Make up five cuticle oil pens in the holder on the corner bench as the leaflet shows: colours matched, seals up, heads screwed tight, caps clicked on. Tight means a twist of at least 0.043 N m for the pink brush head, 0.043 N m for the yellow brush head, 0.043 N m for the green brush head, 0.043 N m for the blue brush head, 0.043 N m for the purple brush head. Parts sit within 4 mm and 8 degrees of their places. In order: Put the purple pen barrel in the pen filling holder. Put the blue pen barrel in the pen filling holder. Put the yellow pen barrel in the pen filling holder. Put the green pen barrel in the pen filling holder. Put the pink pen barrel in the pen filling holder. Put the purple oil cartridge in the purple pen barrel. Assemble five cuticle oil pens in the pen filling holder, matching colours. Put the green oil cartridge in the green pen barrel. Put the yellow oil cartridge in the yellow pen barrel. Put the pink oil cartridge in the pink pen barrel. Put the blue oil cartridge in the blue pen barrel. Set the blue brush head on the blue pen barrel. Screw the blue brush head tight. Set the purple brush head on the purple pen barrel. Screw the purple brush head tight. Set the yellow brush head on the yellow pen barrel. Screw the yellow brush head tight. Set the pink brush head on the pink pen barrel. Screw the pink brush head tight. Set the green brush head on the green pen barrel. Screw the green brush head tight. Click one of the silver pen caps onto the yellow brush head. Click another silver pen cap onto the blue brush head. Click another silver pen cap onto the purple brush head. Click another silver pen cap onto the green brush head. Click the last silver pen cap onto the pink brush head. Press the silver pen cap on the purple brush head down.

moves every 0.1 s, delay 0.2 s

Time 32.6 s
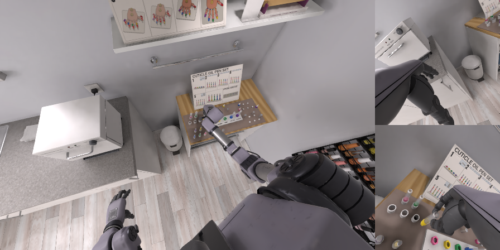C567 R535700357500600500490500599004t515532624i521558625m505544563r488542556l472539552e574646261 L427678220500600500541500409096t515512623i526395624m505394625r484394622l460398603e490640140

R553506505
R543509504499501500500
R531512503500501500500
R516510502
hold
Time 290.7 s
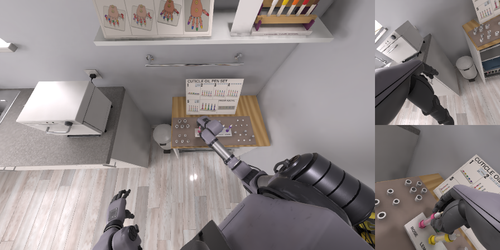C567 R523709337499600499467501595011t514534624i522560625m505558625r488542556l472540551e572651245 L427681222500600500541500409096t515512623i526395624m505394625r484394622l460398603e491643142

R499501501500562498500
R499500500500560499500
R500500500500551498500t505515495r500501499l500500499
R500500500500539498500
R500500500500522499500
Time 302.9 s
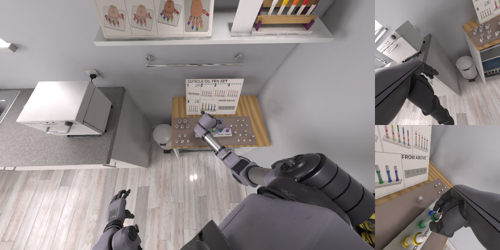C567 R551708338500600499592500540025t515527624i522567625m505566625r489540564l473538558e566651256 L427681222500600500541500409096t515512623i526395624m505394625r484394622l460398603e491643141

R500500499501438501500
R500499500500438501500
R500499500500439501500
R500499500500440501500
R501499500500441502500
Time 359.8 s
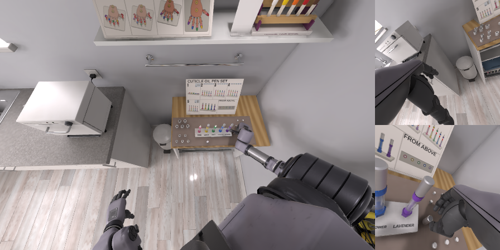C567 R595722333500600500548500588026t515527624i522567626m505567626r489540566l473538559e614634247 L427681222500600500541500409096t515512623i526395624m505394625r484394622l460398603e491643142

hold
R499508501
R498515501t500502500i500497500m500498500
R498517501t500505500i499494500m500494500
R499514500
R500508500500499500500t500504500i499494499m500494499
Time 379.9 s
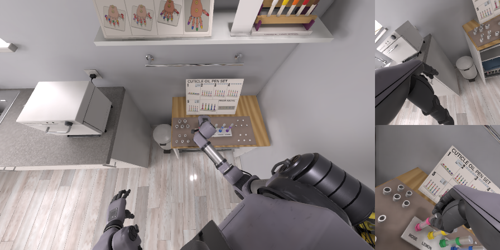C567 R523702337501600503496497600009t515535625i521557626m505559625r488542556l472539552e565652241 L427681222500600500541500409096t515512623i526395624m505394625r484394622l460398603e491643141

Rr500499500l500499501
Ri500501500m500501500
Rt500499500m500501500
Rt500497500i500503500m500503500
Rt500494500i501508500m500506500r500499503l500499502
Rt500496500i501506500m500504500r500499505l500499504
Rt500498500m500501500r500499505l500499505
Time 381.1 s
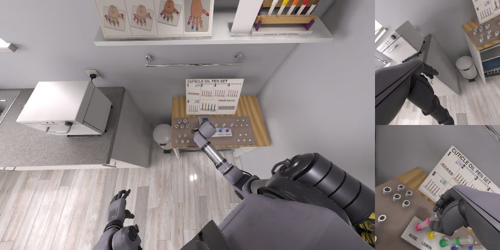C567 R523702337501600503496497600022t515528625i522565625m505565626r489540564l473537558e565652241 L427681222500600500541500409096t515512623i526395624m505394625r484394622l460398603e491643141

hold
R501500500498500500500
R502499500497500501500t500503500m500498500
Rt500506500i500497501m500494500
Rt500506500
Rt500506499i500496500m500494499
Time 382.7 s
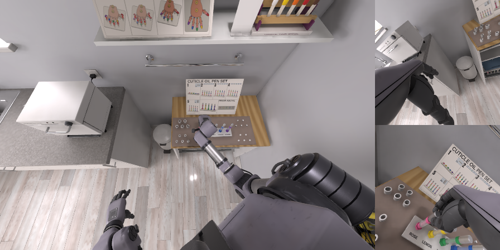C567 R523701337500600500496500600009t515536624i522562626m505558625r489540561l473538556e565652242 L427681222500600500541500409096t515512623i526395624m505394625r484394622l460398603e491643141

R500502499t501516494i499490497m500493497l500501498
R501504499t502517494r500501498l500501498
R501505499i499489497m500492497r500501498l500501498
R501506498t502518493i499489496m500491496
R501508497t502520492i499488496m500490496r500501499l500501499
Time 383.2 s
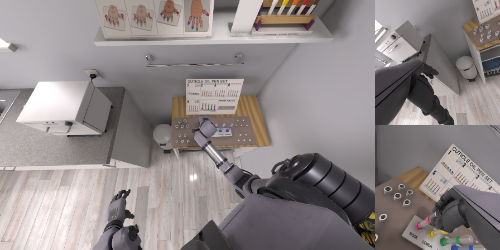C567 R523702337500600500496500600008t515537624i522562625m505558625r488541557l473539553e565652242 L427681222500600500541500409096t515512623i526395624m505394625r484394622l460398603e491643141

R501510496t503523491i499487495m500490495r500501499l500501499
R501510496t503524490i499486495m500490495
R501510496l500501499
Rm500491496
hold
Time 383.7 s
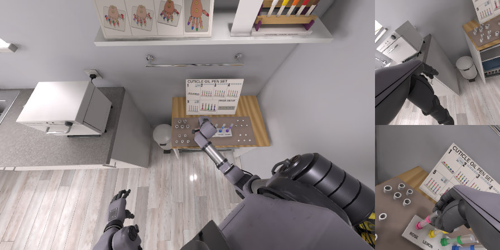C567 R522707339500600501496499600007t514537624i522561625m505556624r488543556l472540551e564656243 L425686224500600500540500409096t515512623i526395624m505394625r484394622l460398603e489647144

hold
R501508496
R501509496
R501510496
R501511496
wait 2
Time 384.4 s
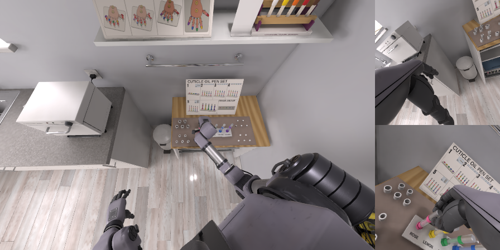C567 R522708339500600501496499600007t514537624i522562625m505556624r488543556l472540551e564656243 L425686224500600500540500409096t515512623i526395624m505394625r484394622l460398603e489647144

hold
R501506497
R500502499t503518493i499490497m500493497
R500501500499499499500t501506498i500496499m500497499
R500501500499498499500t500499500i500500499m500500499
Ri500501500m500501500
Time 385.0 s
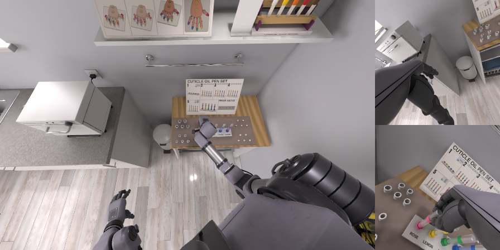C567 R523704337500600501496499600007t515537624i522562626m505556624r488543556l472540551e566652241 L427681222500600500541500409096t515512623i526395624m505394625r484394622l460398603e491643141

hold
Rt500500499i500501500m500502500
Rt500498500i500502500m500504500
Rt500492500i501506500m500509501r500499503l500499502
Rt500491501i501507500m500509502r500498506l501498505
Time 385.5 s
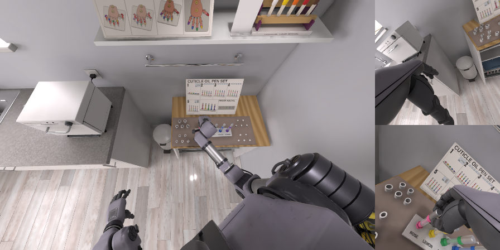C567 R523704337501600500494500600011t514535624i522564625m505558624r488543556l472540551e566652242 L427681222500600500541500409096t515512623i526395624m505394625r484394622l460398603e491643141

Rt500496500i500501500m500503501r500498508l501498506
R500500500500501500500t501497501i500501500m500503501l500498505 L500500500
R500500500500502500500t501496500i500502500m500504500r500500504l500499504
Ri500502500m500505500
Rr500500502
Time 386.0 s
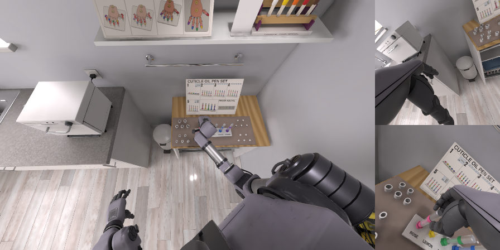C567 R523704337500600500495500600026t515527625i522569626m505566625r489540564l473538557e566652242 L427681222500600500541500409096t515512623i526395624m505394625r484394622l460398603e491643141

Ri500499500l500500501
hold
R499498500
R499491500
R499484500
R500482500
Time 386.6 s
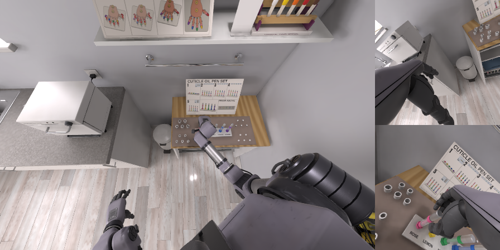C567 R523703337501600500496500600032t515523624i523570626m505570625r489540566l473537559e565652242 L427681222500600500541500409096t515512623i526395624m505394625r484394622l460398603e491643141

R499484500
R499490500
hold
hold
Ri500499500
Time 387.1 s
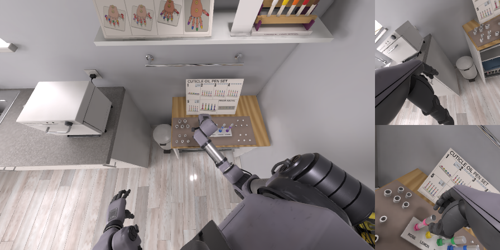C567 R523696337500600500496500600032t515523624i523570626m505570625r489540566l473537559e565652242 L427681222500600500541500409096t515512623i526395624m505394625r484394622l460398603e491643141

Rt500504500i500496500m500496500
Rt500505500i499494500m500495500
Ri499494500m500495500
Rt500504500i499494500m500495500
Rt500504500i499494500m500495500
Rt500504500i499494500m500495500
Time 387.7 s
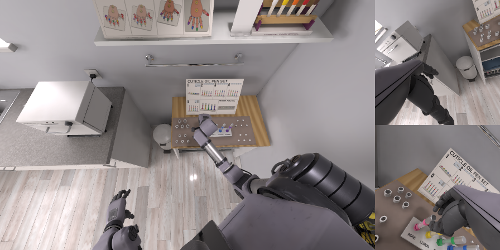C567 R523696337501600500496500600022t515528624i522564626m505565625r489540566l473537559e564652242 L427681222500600500541500409096t515512623i526395624m505394625r484394622l460398603e491643141

Rt500504500i500495500m500495500
Rt500504500m500495500
Rt500504500
Rt500504500
Rt500505499i500497499m500497499r500500499l500500499
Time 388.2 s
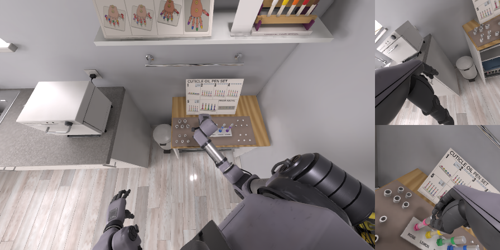C567 R523696337501600500496500600008t515534624i521557626m505557625r489540566l473537559e565652242 L427681222500600500541500409096t515512623i526395624m505394625r484394622l460398603e491643141

Rt500501500i500500499m500499500r500499500l500501500
Rl500500501
Ri500502500m500501500r500500501l500500501
Rm500501500
hold
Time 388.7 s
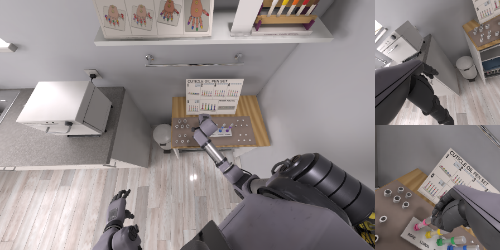C567 R523696337501600500496500600004t515537624i521556625m505555625r489540566l473538560e565652242 L427681222500600500541500409096t515512623i526395624m505394625r484394622l460398603e491643141

hold
R500501500
R500504500
R500505500
R501506499
R501507498
R501508496m500502502
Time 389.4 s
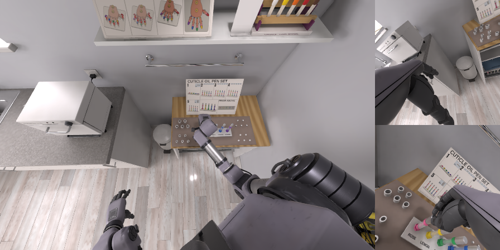C567 R523697337500600500496500600004t515537624i521556625m505555624r489540567l473538560e565652242 L427681222500600500541500409096t515512623i526395624m505394625r484394622l460398603e491643141

R501510495t500504499m500502502r500500499l500500499
R501511495t500509497i500497499m500500501r500500497l500500498
R501511495t501514495i500495498m500498500l500500497
R501511495t501514495r500500497
Rt501509497i500498499m500500501r500500497l500500498
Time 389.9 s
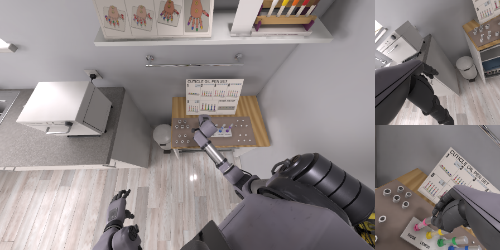C567 R522702339500600501496499600001t515538624i521555624m505553622r489540565l473538559e563656243 L425686224500600500540500409096t515512623i526395624m505394625r484394622l460398603e489647144

Rt502509497i500497499m500500501r500500497l500500498
Rt502509497i500496499m500500501r500500497l500500498
Rt502510497i500495499m500499501r500500497l500500498
R501506497t502511496i500494498m500499500l500500498
R500501499r500501498l500501498
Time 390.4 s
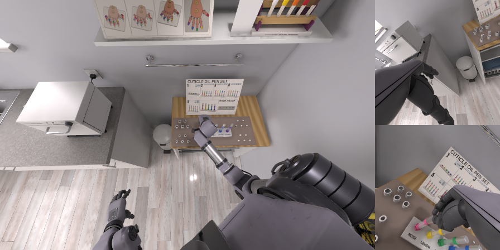C567 R522702339500600501496499600000t515542622i521556624m505551622r489540560l473538555e563656243 L425686224500600500540500409096t515512623i526395624m505394625r484394622l460398603e489647144

R500497500t502509497i500495498m500499501r500501498l500501498
R500494501t502507497i500496498m500500501l500501498
R500495501t501502499i500498499m500501501r500501499
Rt500493502i500502501m500504502r500499507l500499505
Rr500499507
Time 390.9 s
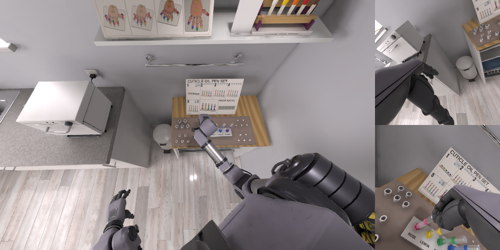C567 R523697337501600500496500600000t515545622i521555624m505552623r488541557l473539552e565652242 L427681222500600500541500409096t515512623i526395624m505394625r484394622l460398603e491643141

hold
Rr500500504l500500504
hold
R501497499t500496500i500503500m500504500l500500502
R503491496t500493500i501507500m500507500
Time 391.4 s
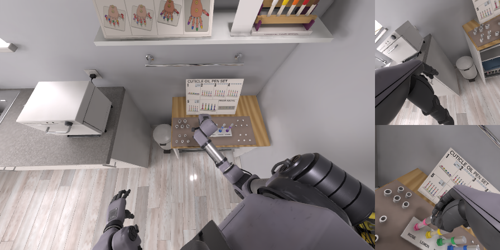C567 R523696337501600500496500600003t515538624i521556625m505556625r489540565l473538559e565652242 L427681222500600500541500409096t515512623i526395624m505394625r484394622l460398603e491643141

R508485489t500490500i501510500m500510500
R516483479t500489500i501511500m500511500
R522483471t500488500i501511500m500511500
R527485465t500488500i501511500m500511500
R528486463500499500500t500490500i501510500m500510500
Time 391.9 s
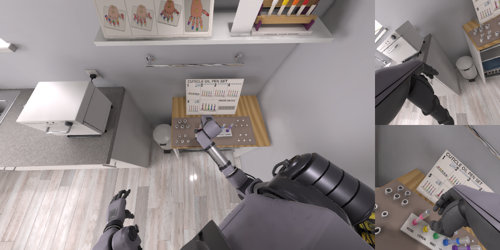C567 R528690330500600500496500600027t515526624i522568625m505568625r489540566l473538560e568651237 L427681222500600500541500409096t515512623i526395624m505394625r484394622l460398603e491643141

R529488462
R528489462
R526491465
R522494471
R517498478
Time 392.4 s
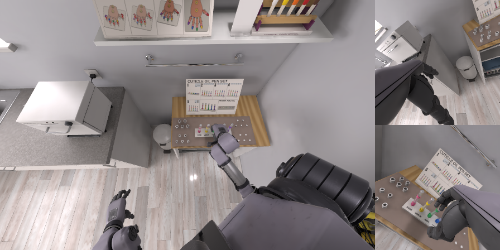C567 R542683311500600500495500600050t515515624i523579625m505579625r489540566l473538560e581644217 L427681222500600500541500409096t515512623i526395624m505394625r484394622l460398603e491643141

R511501486
R505502494
R501501499
hold
hold
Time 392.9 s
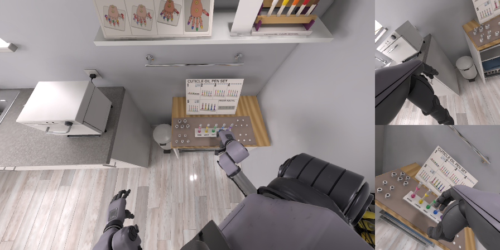C567 R549682303500600500495500600050t515515624i523580625m505580625r489540566l473538560e588637206 L427681222500600500541500409096t515512623i526395624m505394625r484394622l460398603e491643141

R506502508500502500500t500503500i500498500m500498500
R514504516500505500500t500507500i499494500m500494500
R523506526500509500500t500510500i499491500m500491500
R527508532500513500500t500511500i499489500m500489500
R529509536500516500500t500510500i499489500m500489500
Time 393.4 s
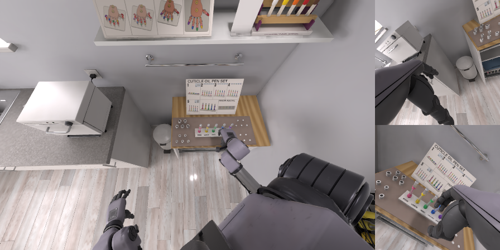C567 R553683307500600500500500600042t515519624i523576625m505576625r489540566l473538560e595637212 L427681222500600500541500409096t515512623i526395624m505394625r484394622l460398603e491643141

R529509535500518500500t500503500i500496500m500496500
R529509534500518500500t501508498i500496499m500496498r500500499l500500499
R529510534500518500500t500498500i500499500m500499500r500499500l500500499
R529510534500517499500t500501501i500497501m500496501r500499500l500499500
R526511532500514499500t499500501r500500501l500500501
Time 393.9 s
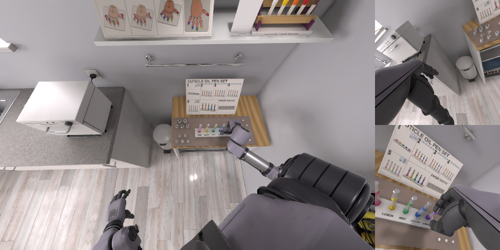C567 R568688325499600499530501595018t516531623i522564625m505564624r489540566l473538559e614634238 L427681222500600500541500409096t515512623i526395624m505394625r484394622l460398603e491643141

R520511524501510499500i500499500m500499500
R514509516501506500500t501515496i499491497m500493497r500501498l500501499
R507505507500503500500t500501500i500499500m500500499r500500499l500500499
Rm500501501
Rr500500501l500500501
